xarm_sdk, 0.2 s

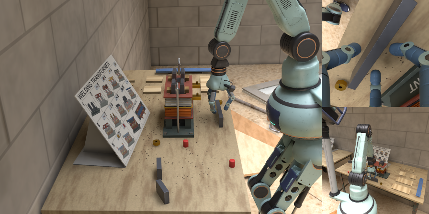R 312 26 48, 1 0 -100, 99 -13 1, 48, tips 0 -32 147, 27 16 146, -28 17 146. Base. Camera 688 1558 802, -8 -90 -43, -99 11 -4
arm.set_servo_cartesian([312.0, 26.0, 48.1, 179.7, -0.3, 82.3])
arm.set_gripper_position(289)
arm.move_thumb(0.0, -32.3, 146.5)
arm.move_index(27.4, 16.0, 146.2)
arm.move_middle(-28.0, 16.6, 146.0)
base.move(0.0, 0.0, 0.0)

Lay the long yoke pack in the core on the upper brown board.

arm.set_servo_cartesian([311.3, 25.8, 42.3, 179.5, -0.3, 82.4])
arm.set_gripper_position(290)
arm.move_index(26.8, 15.4, 146.2)
arm.move_middle(-27.9, 16.6, 146.1)
base.move(0.0, 0.1, 0.0)
